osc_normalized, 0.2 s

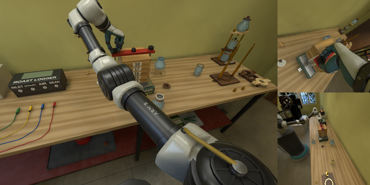R 646 -404 298, 0 0 -100, 7 -100 0, 22, tips 14 27 124, 24 65 125, 6 63 125, -10 43 56, -22 42 51. Base. Head -42 40. Camera 98 -60 602, 51 -51 -69, -67 -74 6

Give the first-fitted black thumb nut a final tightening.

[0.000, 0.000, 0.000, 0.000, 0.000, 0.000, 0.84, -0.033, -0.139, 0.076, 0.009, 0.069, 0.029, 0.001, 0.059, 0.034, 0.000, 0.000, 0.000, 0.000, 0.000, 0.000, 0.000, 0.000, 0.000, 0.000, 0.000]
